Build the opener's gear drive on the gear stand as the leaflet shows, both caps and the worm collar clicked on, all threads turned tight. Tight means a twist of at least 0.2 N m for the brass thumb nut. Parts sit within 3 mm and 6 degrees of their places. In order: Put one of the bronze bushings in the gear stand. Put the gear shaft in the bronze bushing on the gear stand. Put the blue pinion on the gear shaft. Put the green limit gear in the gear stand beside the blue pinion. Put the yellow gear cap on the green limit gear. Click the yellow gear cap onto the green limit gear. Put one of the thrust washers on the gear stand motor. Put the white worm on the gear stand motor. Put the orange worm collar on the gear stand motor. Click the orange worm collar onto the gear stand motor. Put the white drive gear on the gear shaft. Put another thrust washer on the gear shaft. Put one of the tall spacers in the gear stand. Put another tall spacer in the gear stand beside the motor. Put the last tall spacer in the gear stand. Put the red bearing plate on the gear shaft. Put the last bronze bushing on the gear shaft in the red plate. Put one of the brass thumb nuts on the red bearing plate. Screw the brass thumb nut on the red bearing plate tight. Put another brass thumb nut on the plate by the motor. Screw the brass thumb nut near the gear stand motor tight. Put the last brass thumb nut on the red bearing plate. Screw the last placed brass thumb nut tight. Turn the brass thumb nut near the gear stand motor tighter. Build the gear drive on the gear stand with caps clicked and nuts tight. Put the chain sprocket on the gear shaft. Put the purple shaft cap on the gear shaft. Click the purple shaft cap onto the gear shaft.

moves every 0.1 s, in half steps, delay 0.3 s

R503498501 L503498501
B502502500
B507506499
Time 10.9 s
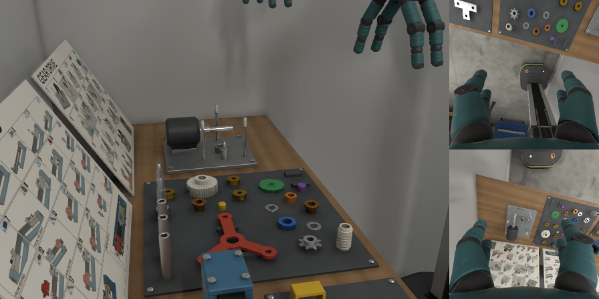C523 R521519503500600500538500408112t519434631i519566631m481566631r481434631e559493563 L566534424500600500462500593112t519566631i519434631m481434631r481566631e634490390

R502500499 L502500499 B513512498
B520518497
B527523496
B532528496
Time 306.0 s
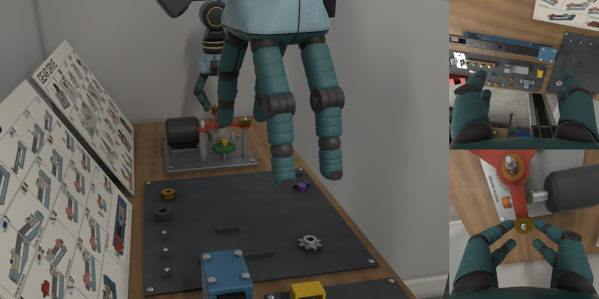C523 R491584520500600500403500477031t518477631i519523631m481522631r481478631e551481524 L508534334500600500470500595112t519566631i519434631m481434631r481566631e573490295

R493498478501352502500
R498496475500352500500
R502496474500352500500
R509498474500352500500
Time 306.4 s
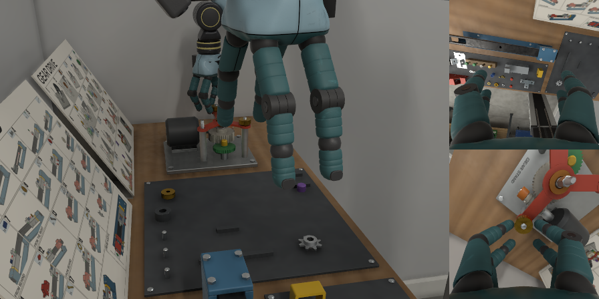C523 R488584517500600500464500407031t518477631i519523631m481523631r481477631e550484524 L508534334500600500470500595112t519566631i519434631m481434631r481566631e573490295

R513498477501352502500
R517498482501350502500
R519500482500350500500
R518500488500378500500
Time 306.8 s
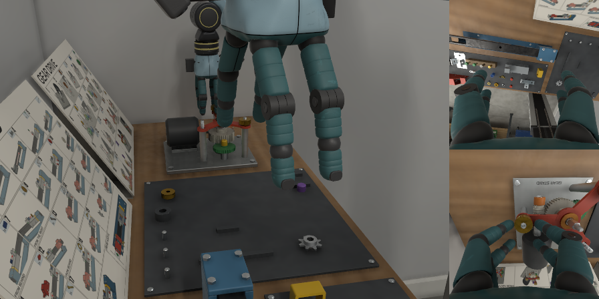C523 R488584513500600500538500407031t518477631i519524631m481523631r481477631e550484523 L508534334500600500470500595112t519566631i519434631m481434631r481566631e573490295

R513498491500424500500
R508498497
hold
hold
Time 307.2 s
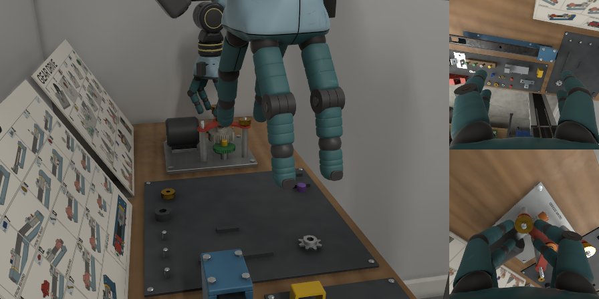C523 R490584511500600500592500461031t518477631i519524631m481523631r481477631e551482524 L508534334500600500470500595112t519566631i519434631m481434631r481566631e573490295

hold
Rt500506499i500494499m500496500r500505500
R502498499500504500500
R502498499500510500500t500506500i500495500
R500498500500520500500t500499500i500501500m500496500r500505500
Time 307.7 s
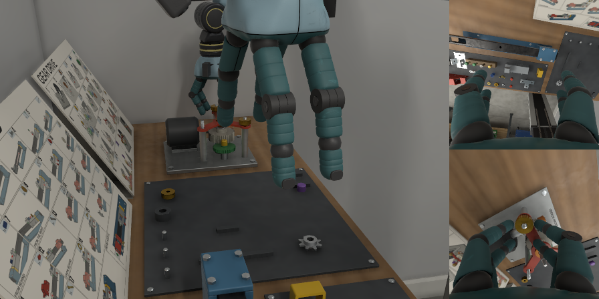C523 R491584511500600500595500470031t518477631i519524631m481523631r481477631e551482524 L508534334500600500470500595112t519566631i519434631m481434631r481566631e573490295

R497498502500542500500t500499500m500496500r500505500
R493498504500564500500m500496500
R491498508500594500500t500502500i500498500m500501500r500501500
R489498512500616500500t500514495i500480493m500484493r500516493
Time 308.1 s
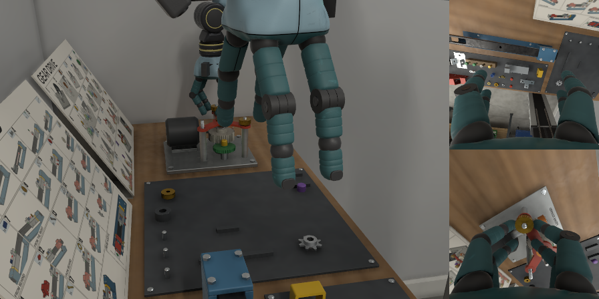C523 R490584511500600500593500463026t518480631i519521631m481518631r481483631e550483524 L508534334500600500470500595112t519566631i519434631m481434631r481566631e573490295

R491498516500632500500t500525489i500464482m500468482r500532481
R491498516501638502500t500532482i500453469m500460471r500539470
R488496515499640503500m500470477r500530476
R485494513501642502500t500526486i500459472m500471479r500529478
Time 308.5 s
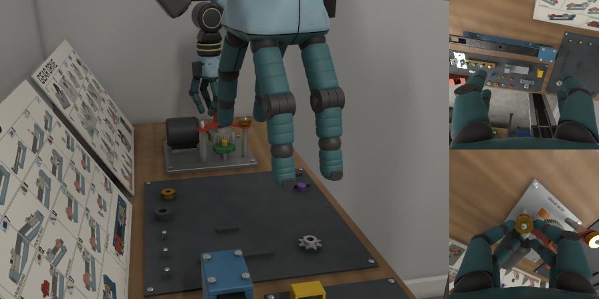C523 R489584513501600500560499420025t518481631i519522631m481511628r481491629e550484524 L508534334500600500470500595112t519566631i519434631m481434631r481566631e573490295

R481494515502642503500t500518491i500466478m500473482r500527481
R477494520502642503500t499508498i500477486m500476485r500523485
R482494524501640502500t499504500i500482490m500481490r500518490
R489496529501640502500t499502500i500486493m500488494r500511494
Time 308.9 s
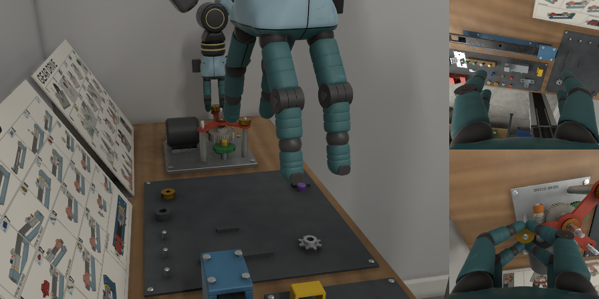C523 R492584516501600499483500401000t519499623i519506627m481506626r481496626e551484524 L510533334499600500470500595112t519566631i519434631m481434631r481566631e573490295

R495496532501640502500t499500501i500491496m500493497r500506497
R502498532501640502500t499497502i500496498m500497499r500503499
R510498529501640502500t498496503i500499500m500500501r500501500
R516500528500640500500t498495502i500501500m500501501r500499500
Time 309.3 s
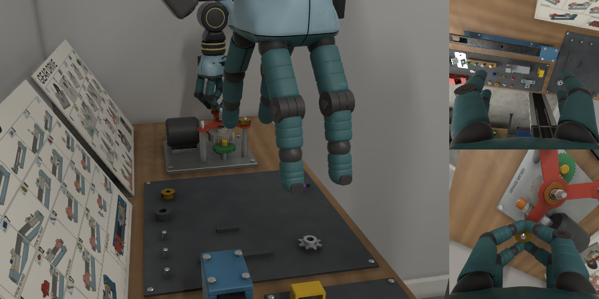C523 R492584515501600499417500444000t520497626i519506628m481505627r481496628e550482524 L509534332500600500469500595112t519566631i519434631m481434631r481566631e573490295

R523500523502640499500t498495502i500502500m500502501r500498500
R528502517502640499500t498495502i500502501m500503501r500497501
R529502511502640499500t498497502i500502501m500501501r500500501
R531502506501634497500t498499501m500501501r500501501
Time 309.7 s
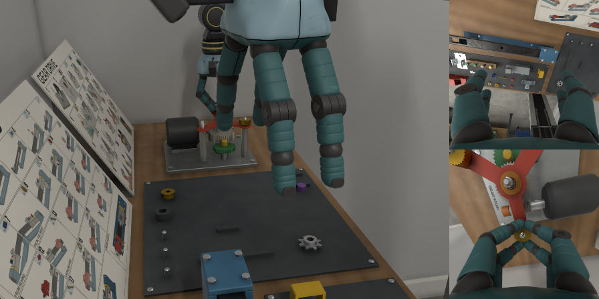C523 R492583516499600499402500522000t520493628i519508629m481507629r481493629e551478524 L507534332500600500469500595112t519566631i519434631m481434631r481566631e573490295

R528504505501596497500i500498500m500501501r500501501
R526504506t499500500i500498499
hold
hold
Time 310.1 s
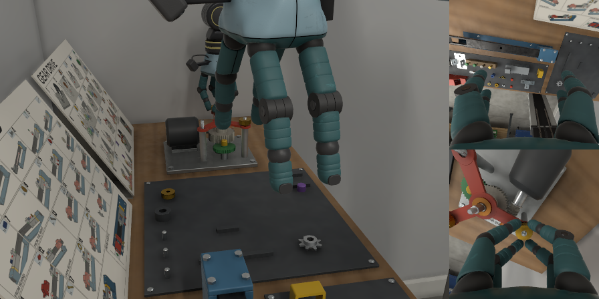C523 R494583516498600499452500588011t520488631i519515632m481509630r481492630e551475525 L507534333500600500470500595112t519566631i519434631m481434631r481566631e573490294

Rm500501500r500499500
R513502505501500497500
R513502505i500493498
hold
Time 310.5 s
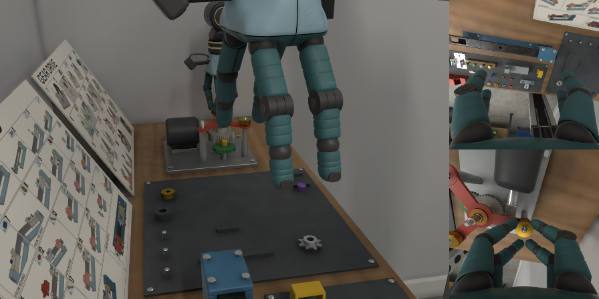C523 R495583516499600499460500592019t520483632i519519632m481509630r481492630e551475525 L508534334500600500470500595112t519566631i519434631m481434631r481566631e573490294

hold
Rt499502499i500497499
Rt500501500i500499500
Rt500498500i500502500m500502500r500498500
Rt500496500i500504500m500505500r500495500
Rt499491499i500508499m500512500r500487500
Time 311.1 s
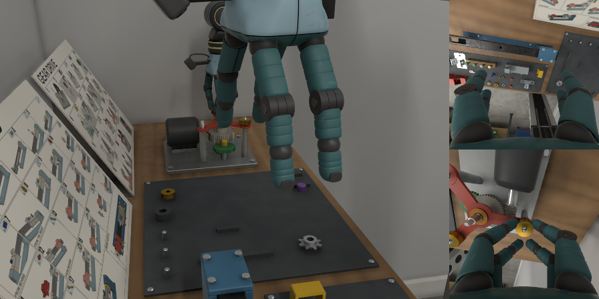C523 R495583516499600499460500592020t520483632i519519632m481510630r481491630e551475524 L508534333500600500470500595112t519566631i519434631m481434631r481566631e573490294

Ri500507498r500487500
Rt498493499i500501499m500509501r500490501
Ri500498499
hold
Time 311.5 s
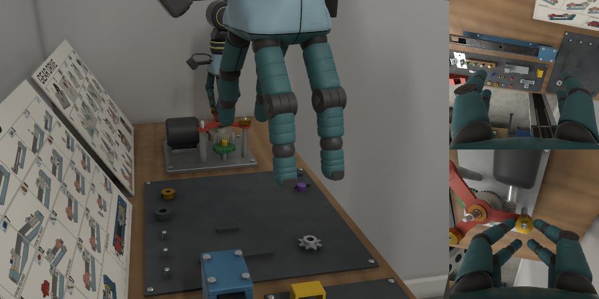C523 R497584517500600499460500592031t520477631i519525632m481517630r481484630e551475525 L508534334500600500470500595112t519566631i519434631m481434631r481566631e573490295

Rt499499500i500498500
Rr500499500
Rt499501501i500499500
hold
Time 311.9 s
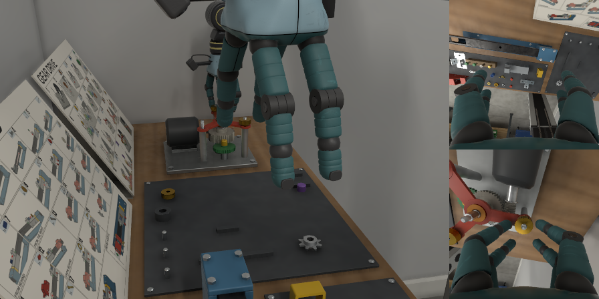C523 R497584517500600499460500592036t518473630i519525631m481523631r481477631e551475524 L508534334500600500470500595112t519566631i519434631m481434631r481566631e573490295

Rt500502501
R503496501t501500500i500502500m500503500r500498500
R503478501502490499500
R498458497500478500500r500498500
R482448476500456500500t500501500m500501500
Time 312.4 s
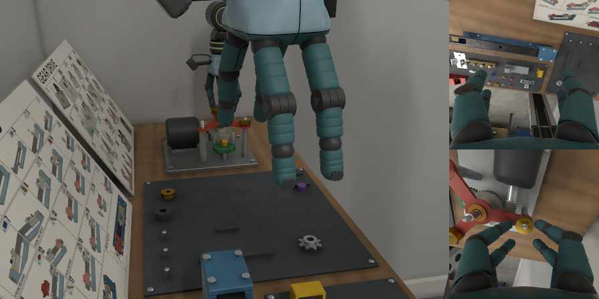C523 R497584517500600499460500592034t518474631i519524631m481523631r481476631e551475524 L508534334500600500470500595112t519566631i519434631m481434631r481566631e573490295

R463450453501436502500
R449462431500418500500
R439476421500408500500
R434486417500402500500
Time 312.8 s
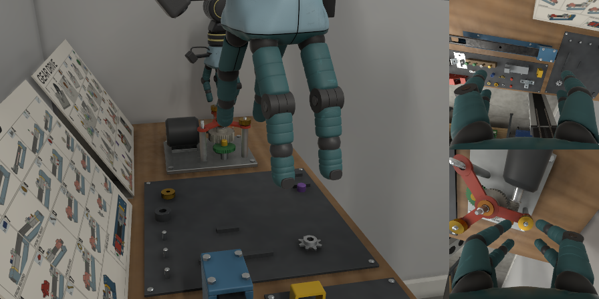C523 R494577514500600500441500581036t518474631i519526631m481526631r481475631e551472524 L508534334500600500470500595112t519566631i519434631m481434631r481566631e573490295

R434494417501402502500e472604473
R438498416501400502500
R442502411499400503500
R448508409499400503500
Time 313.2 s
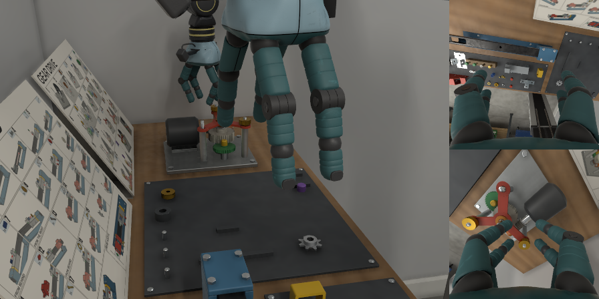C523 R483574501501600500408501538035t518474631i519526631m481526631r481475631e549486523 L508534334500600500470500595112t519566631i519434631m481434631r481566631e573490295

R453512406501400502500
R459518404501400502500
R464522401501400502500
R470528399499400503500
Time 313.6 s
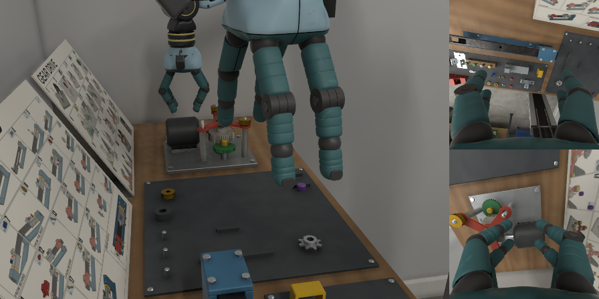C523 R473575486500600500402500481035t518474631i519526631m481526631r481475631e542500514 L508534334500600500470500595112t519566631i519434631m481434631r481566631e573490295

R478532396499400503500
R483536393499400503500
R488540392501400502500
R491546390501400502500
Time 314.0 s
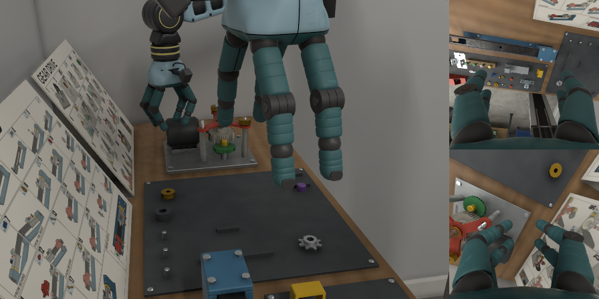C523 R467580470500600500429500430035t518474631i519526631m481526631r481475631e534508504 L508534334500600500470500595112t519566631i519434631m481434631r481566631e573490295

R494550391501404502500
R496552401499414503500
R501552420498428501500
R503548447498448501500
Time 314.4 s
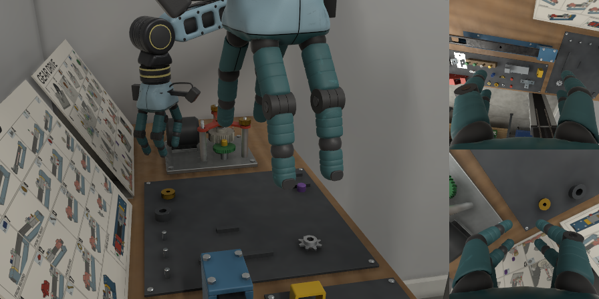C523 R464588452500600500479500402035t518474631i519526631m481526631r481475631e528513490 L508534334500600500470500595112t519566631i519434631m481434631r481566631e573490295

R504542473500466500500
R503526491501480502500
R502512499
hold
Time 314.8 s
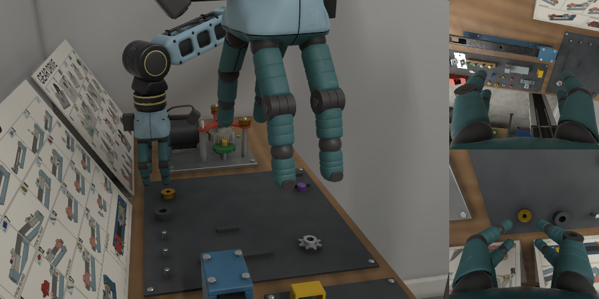C523 R464596441501600500513500401035t518474631i519526631m481526631r481475631e525516480 L508534333500600500470500595112t519566631i519434631m481434631r481566631e573490295

hold
hold
hold
hold
hold
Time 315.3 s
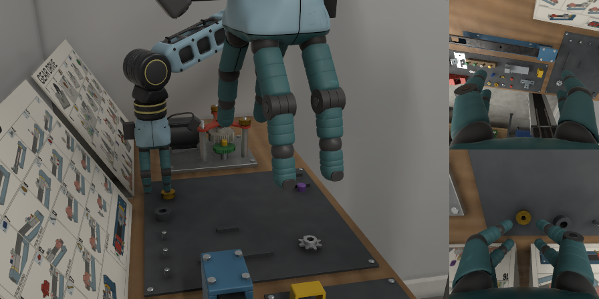C523 R464598441500600500517500402035t518474631i519526631m481526631r481475631e525517479 L508534333500600500470500595112t519566631i519434631m481434631r481566631e573490295

R504498502
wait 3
R503516501
R503532501
R504538499
R503532501
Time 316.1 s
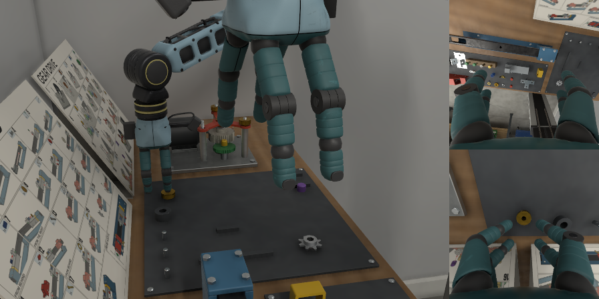C523 R464598441500600500517500402035t518474631i519526631m481526631r481475631e525517479 L508534334500600500470500595112t519566631i519434631m481434631r481566631e573490295

R503520501
hold
hold
hold
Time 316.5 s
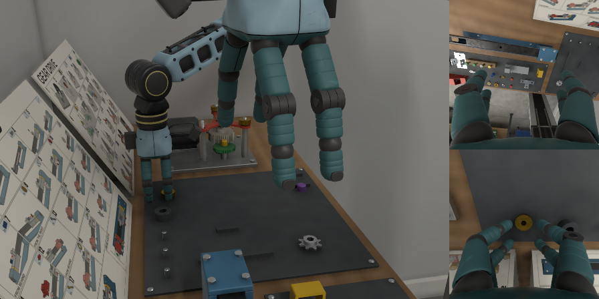C523 R464604441500600500518500402035t518474631i519526631m481526631r481475631e525518476 L508534333500600500470500595112t519566631i519434631m481434631r481566631e573490295

hold
Rt500505500i500494500m500495500r500505500
hold
Rt500505500m500495500r500505500
Rt500501500i500498500m500499500r500501500
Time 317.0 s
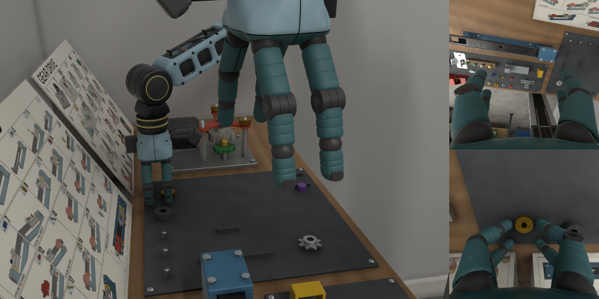C523 R464605441500600500517500402034t518475631i519525631m481525631r481475631e526519475 L508534333500600500470500595112t519566631i519434631m481434631r481566631e573490295

Rt500504499i500494498m500494498r500506498
Rt500507497i500489496m500489496r500511496
Rt500509497i500486495m500487495r500513495
Rm500490497r500510497
Rt500508498i500487496
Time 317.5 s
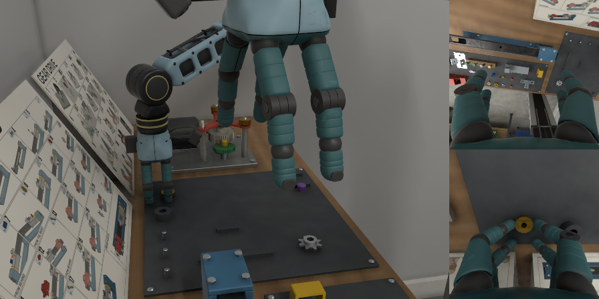C523 R464605441500600500517500402024t518480631i519520631m481519631r481481631e526519475 L508534333500600500470500595112t519566631i519434631m481434631r481566631e573490295

hold
hold
hold
R506480506500492500500
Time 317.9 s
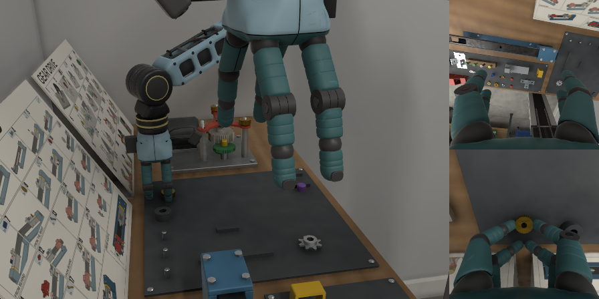C523 R464605441500600500517500402022t518481630i519519631m481508627r481492627e526519475 L508534333500600500470500595112t519566631i519434631m481434631r481566631e573490295

R509460513500480500500
R520442533500458500500
R528436551498438501500t500507498i500488496m500501500r500499500
R538434566500420500500e517458597
R542436573500410500500
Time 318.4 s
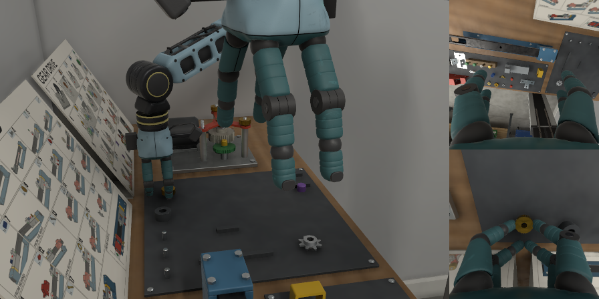C523 R465601442500600500524500403022t518481631i519519631m481508627r481492627e526517481 L508534333500600500470500595112t519566631i519434631m481434631r481566631e573490294

R544438576501404497500
R547440577501402497500t500508498i500487496m500499500r500501500
R547440577501400497500
R548440578502400499500
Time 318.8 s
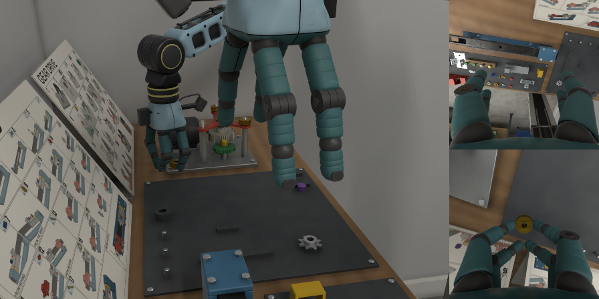C523 R470591453498600500564501423022t518481631i519519631m481509627r481492627e530510498 L508534334500600500470500595112t519566631i519434631m481434631r481566631e573490295

R549440583502402499500
R550442585502404499500t500507498i500489497m500501501r500499501
R547458580501416497500t500506498i500490497m500502501r500498501
R540478570501430497500t500505498i500491497m500503501r500497501
